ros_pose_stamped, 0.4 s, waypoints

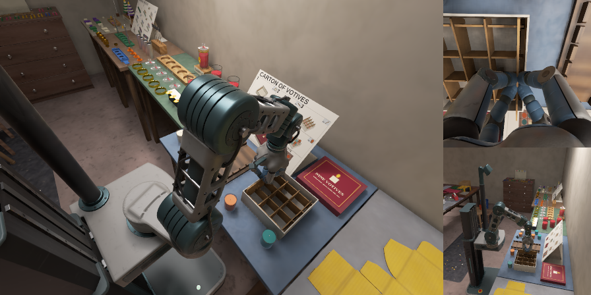R 434 -150 98, 1 0 -100, 74 67 1, 4, tips 0 -11 157, 12 0 157, 0 12 157, -11 0 156. Base. Camera 18 -337 694, 48 49 -73, 74 -67 4
pose: {position: {x: 0.4344, y: -0.1499, z: 0.0982}, orientation: {x: 0.404, y: 0.915, z: 0.003, w: 0.004}}
gripper: {position: 0.0036}
thumb: {thumb_x: 0.0000, thumb_y: -0.0107, thumb_z: 0.1570}
index: {index_x: 0.0123, index_y: 0.0000, index_z: 0.1565}
middle: {middle_x: 0.0000, middle_y: 0.0118, middle_z: 0.1570}
ring: {ring_x: -0.0114, ring_y: 0.0000, ring_z: 0.1564}
base: {forward: 0.0000, left: 0.0000, turn_left: 0.000}

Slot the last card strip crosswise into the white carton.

pose: {position: {x: 0.4341, y: -0.1500, z: 0.0873}, orientation: {x: 0.404, y: 0.915, z: 0.004, w: 0.005}}
gripper: {position: 0.0000}
thumb: {thumb_x: 0.0000, thumb_y: 0.0033, thumb_z: 0.1490}
index: {index_x: -0.0084, index_y: 0.0000, index_z: 0.1443}
middle: {middle_x: 0.0000, middle_y: -0.0099, middle_z: 0.1435}
ring: {ring_x: 0.0076, ring_y: 0.0000, ring_z: 0.1442}
base: {forward: 0.0001, left: 0.0000, turn_left: 0.000}
